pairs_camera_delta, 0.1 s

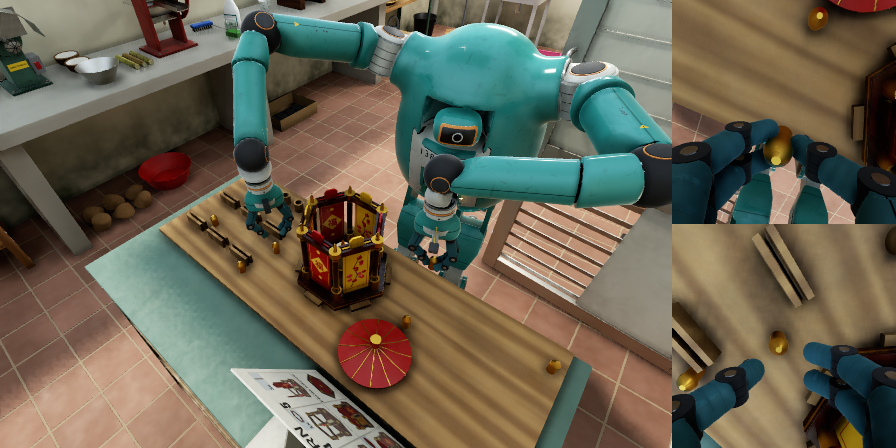R -161 16 958, 8 69 72, 94 -29 17, 28, tips 0 -23 145, 12 22 146, -12 22 147. L 212 81 823, 9 72 68, -94 -17 30, 7, tips 0 12 144, 12 -12 146, -12 -12 146. Base. Camera 776, -2 -71 -70

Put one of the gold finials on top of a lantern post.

R: position x=-2 y=+11 z=+12 rotation rx=-0.6 ry=-1.5 rz=-1.1 grip=+1 thumb thumb_x=+0 thumb_y=+0 thumb_z=+0 index index_x=+0 index_y=+0 index_z=+0 middle middle_x=+0 middle_y=+0 middle_z=+0 | L: position x=-28 y=-33 z=-30 rotation rx=+0.1 ry=+0.9 rz=+0.9 grip=-7 thumb thumb_x=+0 thumb_y=-5 thumb_z=-2 index index_x=+0 index_y=+4 index_z=-1 middle middle_x=+0 middle_y=+4 middle_z=-1 | base forward=+0 left=+0 turn_left=+0.0
